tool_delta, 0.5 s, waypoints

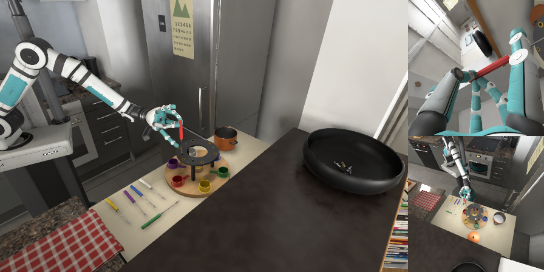R -107 472 810, 91 -1 -41, 41 1 91, 6, tips 0 -11 146, 94 -30 144, 5 10 144, -6 9 146, -89 -29 145. Base. Camera 809, 0 55 83, 100 0 0

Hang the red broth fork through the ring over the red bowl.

R506500505500500500496t499519488i501500499m488481482r509484489l500500500 B500500500
